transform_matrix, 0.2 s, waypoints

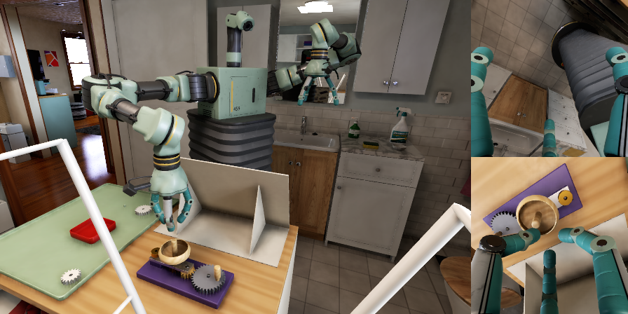R 423 -507 155, 0 0 -100, -86 52 0, 28, tips 0 -22 147, 19 11 147, -19 11 147. L 359 134 405, 0 0 -100, 0 -100 0, 142, tips 0 82 147, 71 -41 147, -71 -41 147. Base. Camera 942 -725 526, -73 59 -34, 62 78 2
right matrix: -0.515 -0.857 0.001 0.423 -0.857 0.515 0.003 -0.507 -0.003 0.001 -1.000 0.155; gripper: 0.028; thumb: 0.000 -0.022 0.147; index: 0.019 0.011 0.147; middle: -0.019 0.011 0.147
left matrix: 1.000 0.000 -0.001 0.359 0.000 -1.000 0.001 0.134 -0.001 -0.001 -1.000 0.405; gripper: 0.142; thumb: 0.000 0.082 0.147; index: 0.071 -0.041 0.147; middle: -0.071 -0.041 0.147
base: 0.000 0.000 0.000

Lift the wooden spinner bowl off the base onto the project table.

right matrix: -0.515 -0.857 0.001 0.433 -0.857 0.515 0.003 -0.511 -0.003 0.001 -1.000 0.151
left matrix: 1.000 0.000 0.000 0.359 0.000 -1.000 0.000 0.134 0.000 0.000 -1.000 0.405
base: 0.000 0.000 0.001
